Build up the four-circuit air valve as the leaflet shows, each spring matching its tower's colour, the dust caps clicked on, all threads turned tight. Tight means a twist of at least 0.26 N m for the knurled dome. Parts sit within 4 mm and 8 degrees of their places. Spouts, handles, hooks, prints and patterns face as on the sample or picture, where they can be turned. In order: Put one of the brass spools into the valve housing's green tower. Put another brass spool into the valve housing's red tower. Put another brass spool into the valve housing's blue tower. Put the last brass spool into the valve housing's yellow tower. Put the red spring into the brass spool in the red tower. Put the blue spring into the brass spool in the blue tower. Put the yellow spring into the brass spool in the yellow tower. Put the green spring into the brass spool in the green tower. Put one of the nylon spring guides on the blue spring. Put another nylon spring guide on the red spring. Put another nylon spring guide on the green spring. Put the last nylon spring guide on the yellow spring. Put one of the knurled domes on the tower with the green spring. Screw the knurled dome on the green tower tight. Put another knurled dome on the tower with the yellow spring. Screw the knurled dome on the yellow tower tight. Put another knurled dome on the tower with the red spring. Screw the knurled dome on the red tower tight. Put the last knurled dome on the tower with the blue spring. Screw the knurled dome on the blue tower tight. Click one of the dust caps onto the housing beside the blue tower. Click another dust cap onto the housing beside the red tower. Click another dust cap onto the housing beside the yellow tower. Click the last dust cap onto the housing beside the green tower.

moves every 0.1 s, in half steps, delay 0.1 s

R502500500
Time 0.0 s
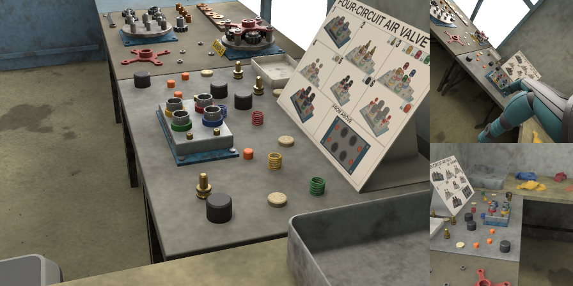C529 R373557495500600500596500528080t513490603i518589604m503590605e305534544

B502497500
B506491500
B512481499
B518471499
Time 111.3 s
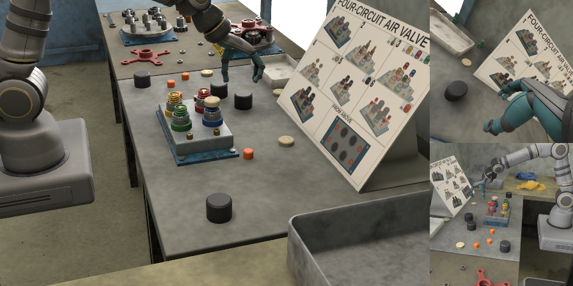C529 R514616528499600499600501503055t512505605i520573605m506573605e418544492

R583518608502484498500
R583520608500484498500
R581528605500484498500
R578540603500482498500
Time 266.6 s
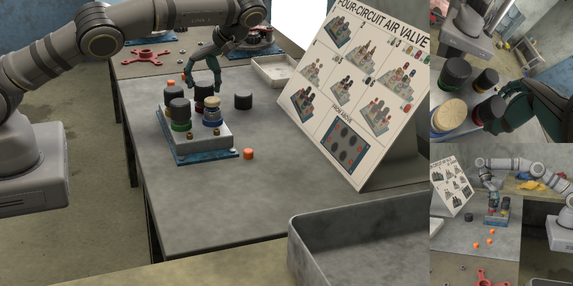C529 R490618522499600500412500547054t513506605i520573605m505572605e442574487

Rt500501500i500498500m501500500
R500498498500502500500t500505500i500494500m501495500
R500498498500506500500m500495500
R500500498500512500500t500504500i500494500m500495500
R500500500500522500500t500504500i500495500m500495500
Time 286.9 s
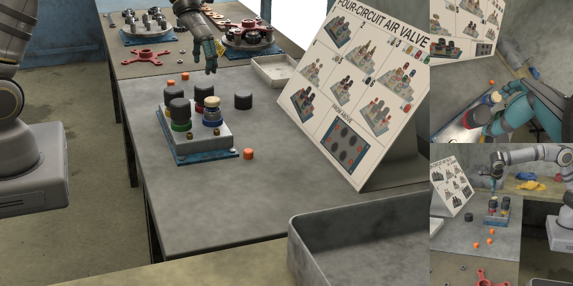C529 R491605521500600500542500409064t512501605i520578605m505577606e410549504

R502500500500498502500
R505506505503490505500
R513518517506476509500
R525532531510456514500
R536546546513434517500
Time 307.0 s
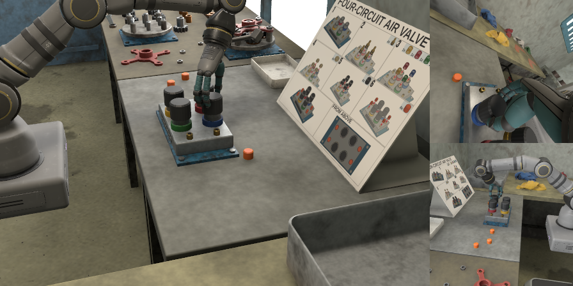C529 R495618504500600500449500414040t512512604i520565605m505565605e431566504

R502498498500458500500t500498500i500502500m500502500
R502498498500436500500t500498500i500502500m500502500
R500498498500406500500t501495500i500506500m500507500
R500498498500382500500i500505500m500506500
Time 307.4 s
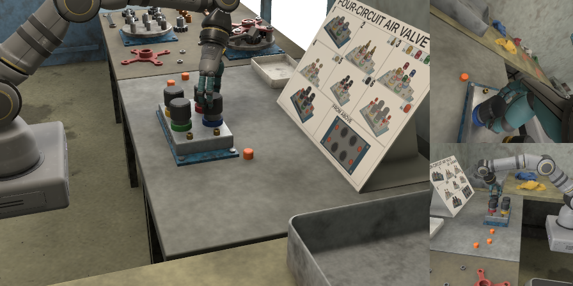C529 R495618504500600500468500405045t511510604i520568605m505567605e427561504

R500498500498366500500t501497500m500504500
R500498500498362500500
R500500500500360500500
R500500500500362500500
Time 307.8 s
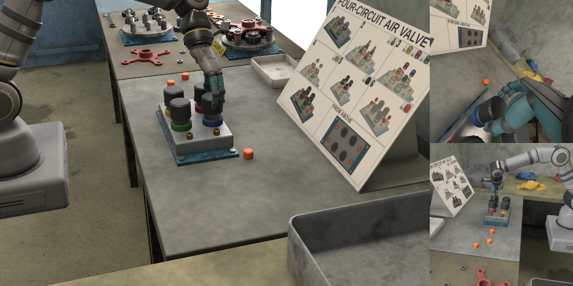C529 R496618504500600500539500408054t512506604i520572605m505573605e413549498

R500500502500366500500
R500500502502372500500
R500500500502382498500
R502498498502396498500
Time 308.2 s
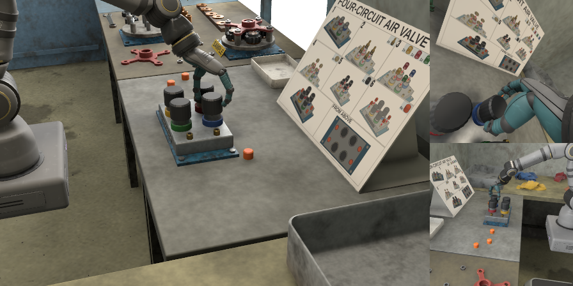C529 R495618504499600500593501464054t512506604i520572605m505573605e401542489

R505496497501406496500
R506498499500408498500e514502470
R504498499500404498500
R504498499500400498500
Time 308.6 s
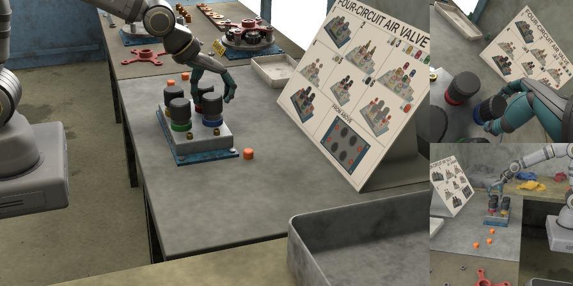C529 R495618504499600500598501522054t512506604i520573605m505573605e399541484

R504496503502388498500e556520454
R504496503502374498500
R502498500504364499500
R502498500504360501500
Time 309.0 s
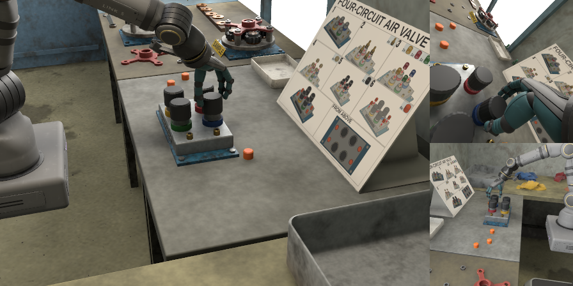C529 R495618504499600499566501575054t512506604i520573605m505573605e407544477

R500500500502358500500
R500502498500358500500
R498502498500360500500
R498502498500362502500
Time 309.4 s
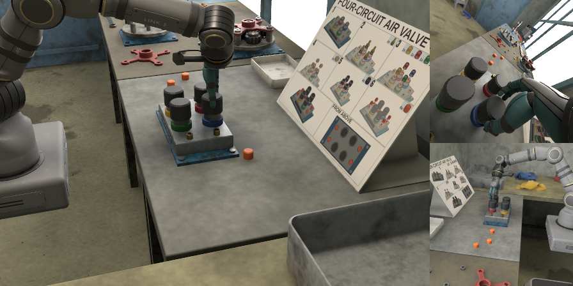C529 R496618504500600500489500599054t512506604i520573605m505573605e425556470

R498500498500384502500
R498500498500414502500
R498500498500448500500
hold
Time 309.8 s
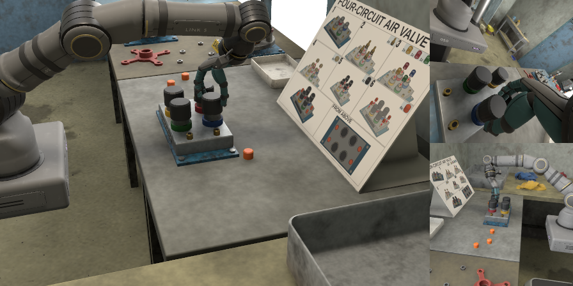C529 R495618504500600501427499569054t512506604i520573605m505573605e440571476

hold
hold
hold
R500498500498504500500t500505500i500496500m500495500
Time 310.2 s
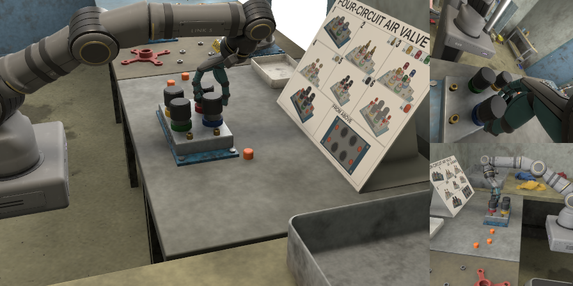C529 R495618504500600501420500560054t512506604i520573605m505573605e441574478

R500498502498506500500t500506500i500495500
R500498500500512500500m500495500
R500498500500522500500t500505500i500495500m500495500
R500498500500542500500t500499500i500495500m500495500
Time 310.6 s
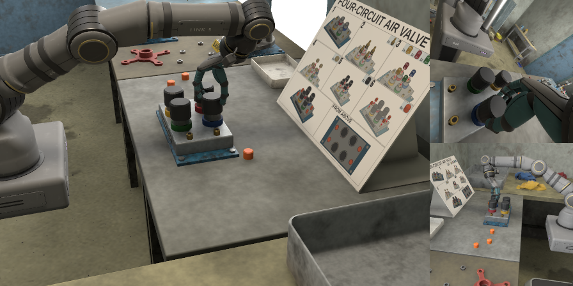C529 R495618504500600500423500564044t512510604i520568605m505568606e441573477

R500500500500564500500i500495500m500495500
R500500498500592500500t501499500i500501500m500494500
R502500498500616500500t502508500i500498500m500497499
R502498498502632500500t502516498i499494499m500494498
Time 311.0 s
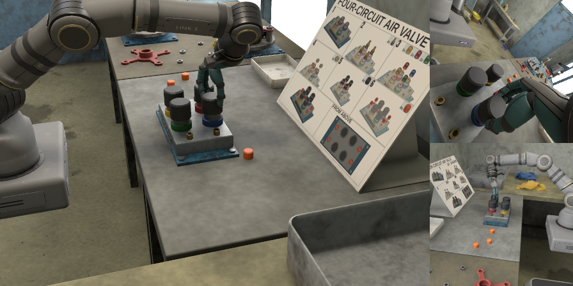C529 R495618504500600500454500589043t512509604i520565606m505563606e435565472

R500498498502640500500t502521496i499490498m500491496
R500498498500642500500m500491497
R500498498500642500500t502521496i499490498m500490497
R498498498500638498500
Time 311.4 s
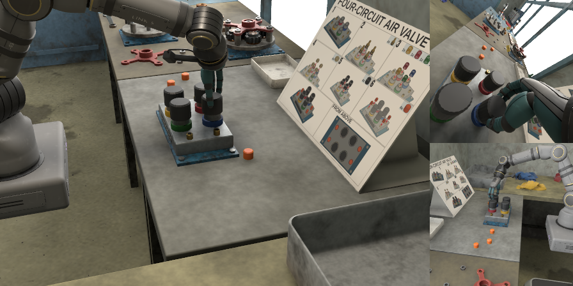C529 R496618504499600500532501595039t511511604i520563605m505563605e418550471

R498500498500634498500t504521496
R498500498500620498500
R498498500500606498500
R498498502500594498500e466492538
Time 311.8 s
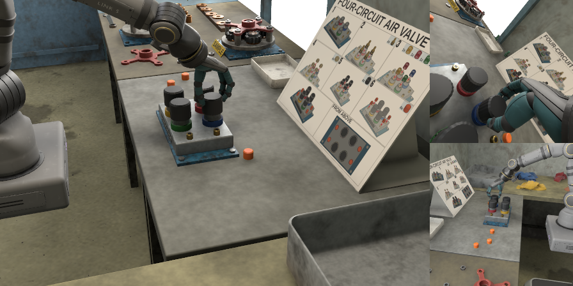C529 R496618504499600500589501546039t511512604i520564605m505564605e403542480

R500498502500588500500
R499498504500586500500
R500498502498588500500
R500498502498598500500
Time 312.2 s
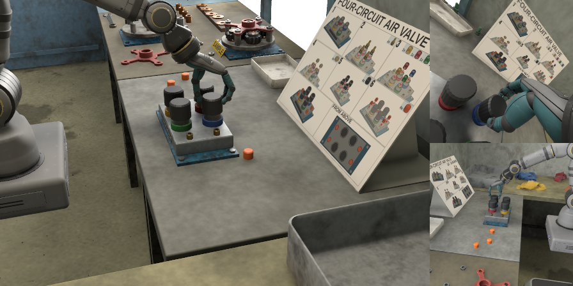C529 R495618504499600501600501495039t511513604i520565605m505564605e399541485

R502498502496614499500
R502498502496628499500
R502498502496638499500
R502498502496640499500
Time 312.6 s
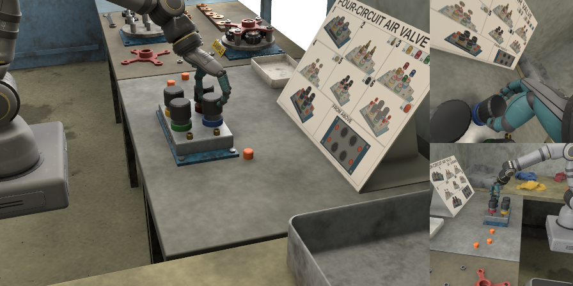C529 R495618504499600502576502435039t511513604i520564605m505564605e404543490

R502498502496640499500
R502498502496640499500
R502498502498640502500
R502498502498626502500
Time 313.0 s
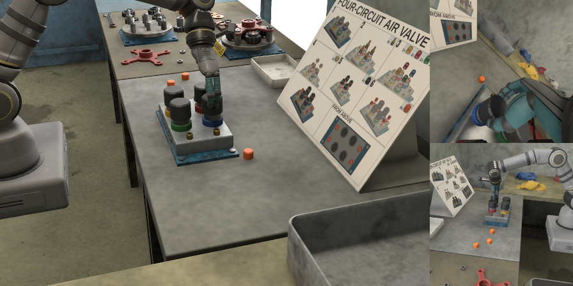C529 R495618504501600501503501400039t510512604i520564605m505564605e418552500

R502498502498598502500t506520497m499488497
R502498502498564502500
hold
hold
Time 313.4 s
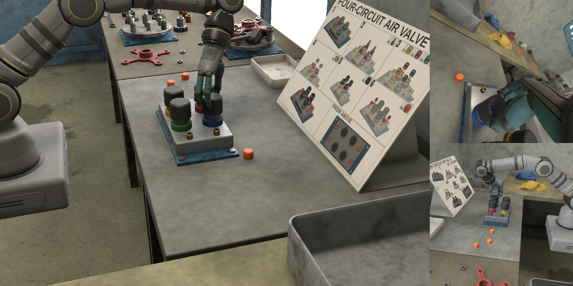C529 R495619504500600500451500413039t511512604i520564605m505564605e430565504

hold
hold
R502500498500500500500
hold
hold
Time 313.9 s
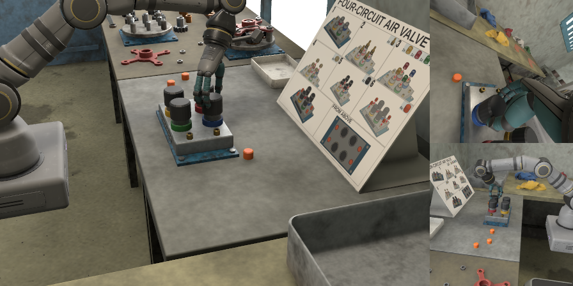C529 R495619504500600500448500414039t512512605i520564605m504564605e432566504

hold
R502498500500496502500t503517497i499491499m500491498
R504498501500492502500t501507499i500496499m500496499
R504498501500486502500t500499500i500501500m500501500
R502498500498478500500t500499500i500501500
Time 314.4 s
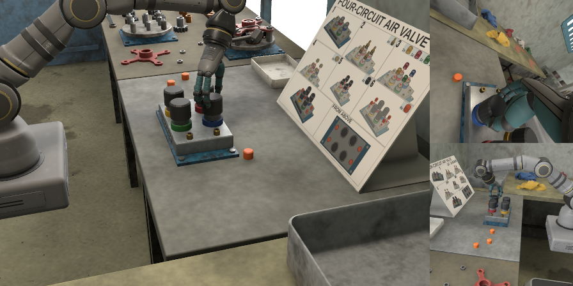C529 R495618504500600500450500413040t512512604i520565605m504564606e431566504

R502498500498458500500t500498500i500501500m500501500
R502498500500436500500t500498500i500502500m500502500
R502498500500406500500t500496500i500504500m500505500
R502498500500382500500t501495500i500506500m501508500
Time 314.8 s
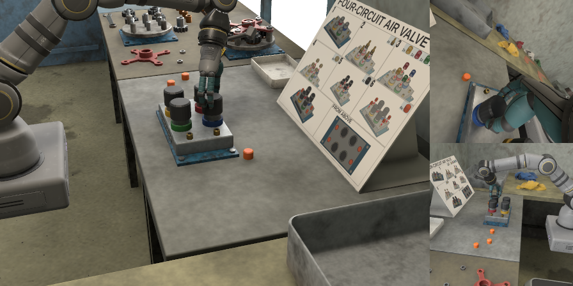C529 R495618504500600500474500403045t512509604i520568605m504567606e427561504

R500498498500368500500t501497500i500504500
R500498500500362500500m501503500
R500500500500360500500
R500500500500360500500m500499500
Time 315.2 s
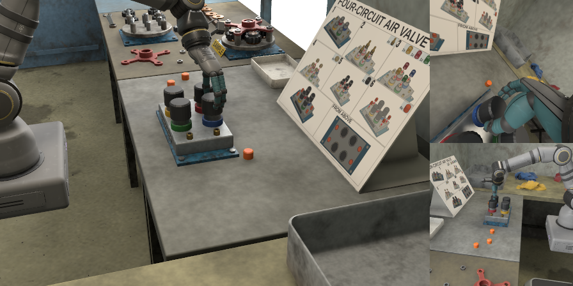C529 R496618504500600501548500412054t512506604i520572605m505573606e413549498

R498500500500366500500
R498500502500372500500
R500500500500384498500
R502498498500396498500
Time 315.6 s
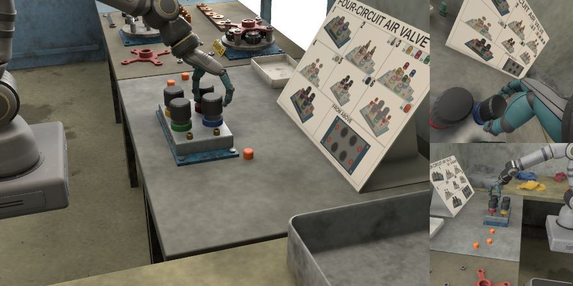C529 R495619504498600500596502472054t513506604i520572605m505573606e401542489

R505496497500406498500
R507498497500410498500e512502470
R506498499500406498500
R504498499502402498500
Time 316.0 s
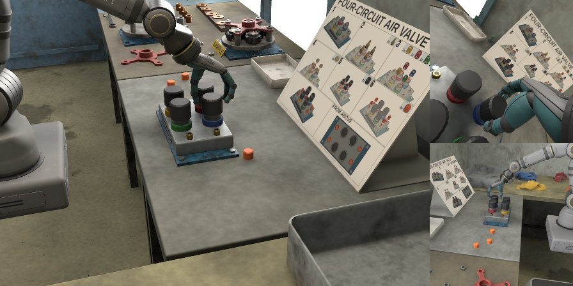C529 R495619504499600499596501527054t513506604i520572605m505573606e399541484

R504498503502390498500
R504498503504376499500e574532445
R502498502502364498500
R502498500502360500500
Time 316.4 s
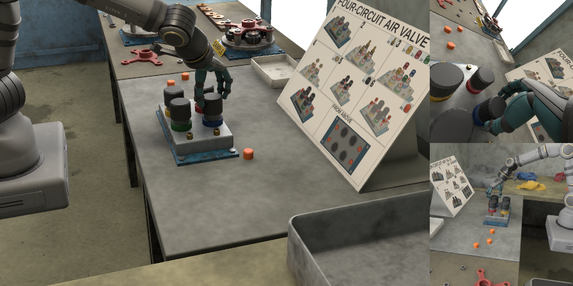C529 R495618504499600499560501580054t513506604i520572605m505573606e407544478

R500498500502358500500
R500500498502360500500
R498502498502360500500
R498502498500362502500
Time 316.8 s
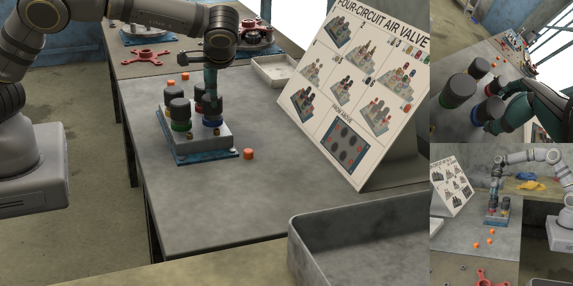C529 R496618505500600500481500598054t513506604i520572605m505573606e425556470

R498502498500382502500
R498500498498410502500
R498500500498444500500
R498498500
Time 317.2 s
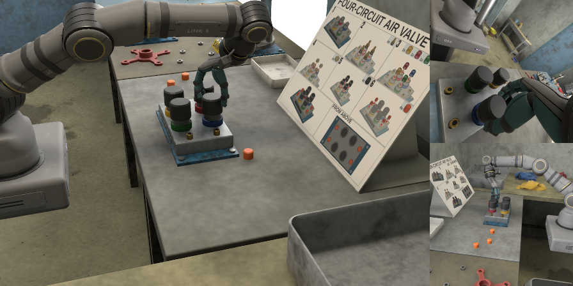C529 R495618504500600500425500566054t513506604i520572605m505573606e440571475

R500498500500490500500
hold
hold
hold
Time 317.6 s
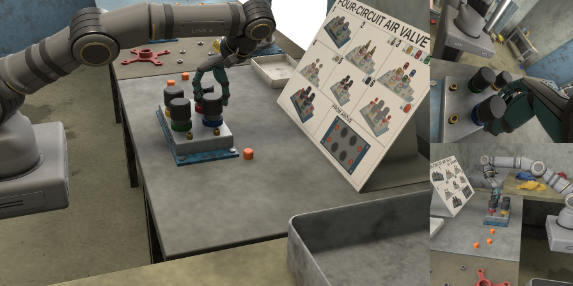C529 R495618504500600500420500560054t513506604i520572605m505573606e441574478

R498500498500504500500t500504500i500496500m500496500
R498500498500508500500t500505500i500495500m500495500
R498500498500512500500t500505500i500495500m500495500
R500500500500520500500t500505500i500495500m500494500
R500500500500540500500t500504500i500495500m500494500
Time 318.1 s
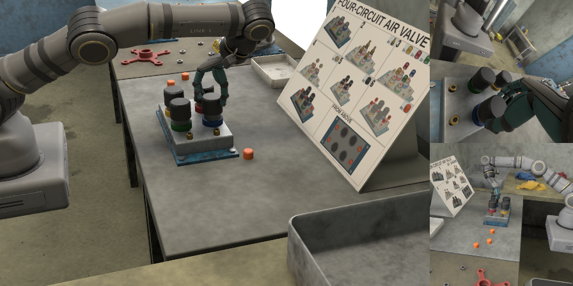C529 R495618504500600500422500563045t513510604i520568605m505568606e441573477

R500498500500564500500t500499500i500495500m500494500
R500498500500594500500t501503500i500499500m500498499
R502498498500618500500t502511499i499496499m500496498
R502498498500634500500t502520497i499493499m500493497
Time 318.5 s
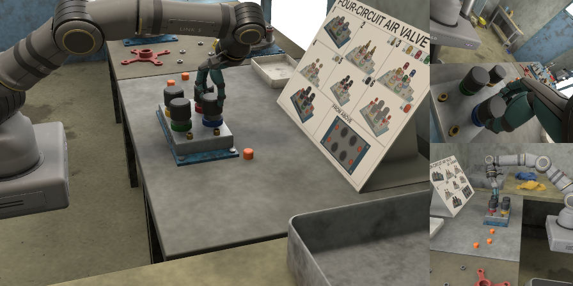C529 R495618504500600500446500584042t512510605i520565605m505564606e435566472

R500498498502640500500t502521496i499491498m500492497
R500498498502640498500t502521496i499490498m500490497
R500500498500640498500t503521496m500490498
R500500498500638500500
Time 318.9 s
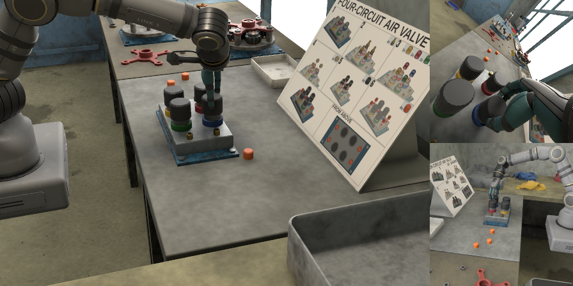C529 R495619504499600500523500597039t511512604i520564605m505563605e418550471

R498500498500634500500
R498500498500620500500
R498498500500604498500
R500498500500594498500e466490538
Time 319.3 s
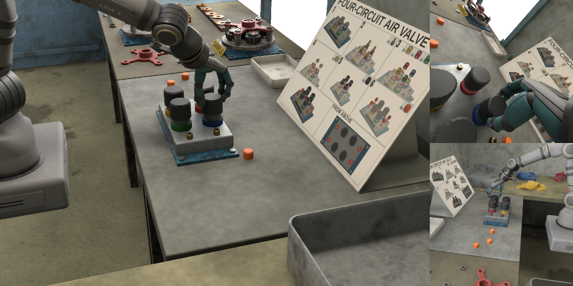C529 R495619504499600500585501553039t511513604i520565605m506564605e403543480

R500498502500588498500
R500498502500586500500
R500498502498586500500t504519497i499489499m499489497
R500498500496596499500
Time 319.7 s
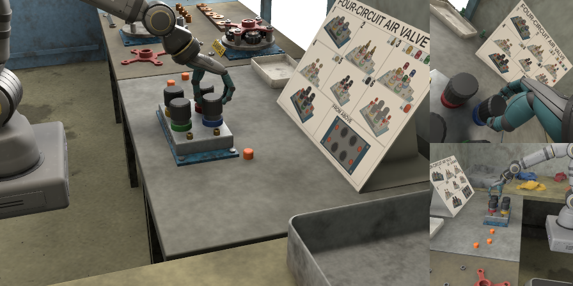C529 R495619504499600501600501502039t511513604i520565605m506565606e399541485

R502498500496614499500
R502498500496630499500
R502498500496638499500
R502498500496640499500
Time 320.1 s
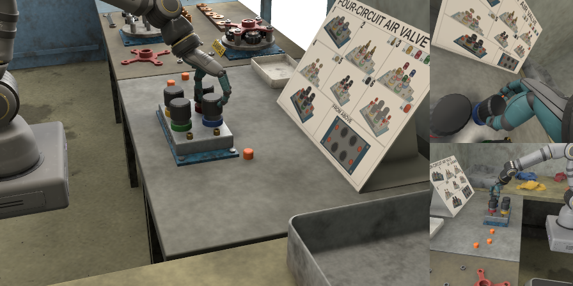C529 R495619504499600502582502443039t513513605i521565606m505564605e404543490

R502498500496640501500
R502498502496640501500
R502498502498642502500
R500498502498626502500
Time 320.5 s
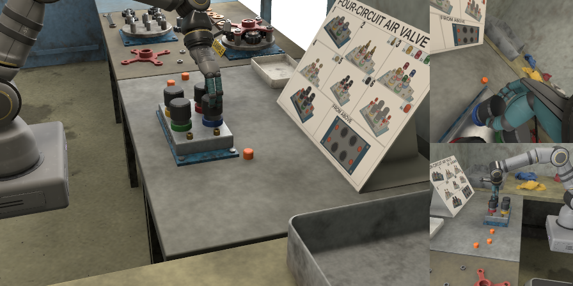C529 R495619504500600501514501401039t512512605i521564606m505563605e418552500

R500498502498598502500
R500498502498562502500
R502498500498532502500
hold
